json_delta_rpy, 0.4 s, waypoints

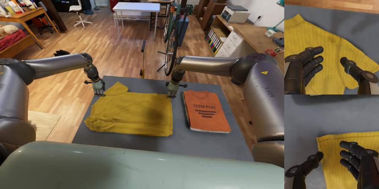R 611 -181 81, -1 0 -100, -100 0 1, 36, tips 0 -27 145, 23 26 146, 0 26 147, -23 26 147. L 578 377 85, 0 0 -100, 100 -1 0, 37, tips 0 28 145, 23 -27 146, 0 -26 146, -23 -27 146. Base. Head 5 55. Camera 129 7 738, 57 5 -82, 9 -100 0

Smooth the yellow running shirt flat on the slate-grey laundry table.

{"right": {"position": {"x": 18.3, "y": 3.5, "z": -6.9}, "rotation": {"roll": -0.1, "pitch": -0.2, "yaw": 0.0}, "thumb": {"thumb_x": 0.0, "thumb_y": 0.2, "thumb_z": 0.3}, "index": {"index_x": 0.0, "index_y": 0.2, "index_z": 0.5}, "middle": {"middle_x": 0.0, "middle_y": 0.6, "middle_z": -0.1}, "ring": {"ring_x": 0.0, "ring_y": 0.6, "ring_z": -0.1}}, "left": {"position": {"x": 18.8, "y": 3.9, "z": -6.1}, "rotation": {"roll": -0.1, "pitch": -0.4, "yaw": 0.0}, "grip": 0.30, "thumb": {"thumb_x": 0.0, "thumb_y": 0.0, "thumb_z": 0.3}, "index": {"index_x": 0.0, "index_y": -0.4, "index_z": 0.4}, "middle": {"middle_x": 0.0, "middle_y": -1.0, "middle_z": 0.2}, "ring": {"ring_x": 0.0, "ring_y": -0.7, "ring_z": 0.1}}}
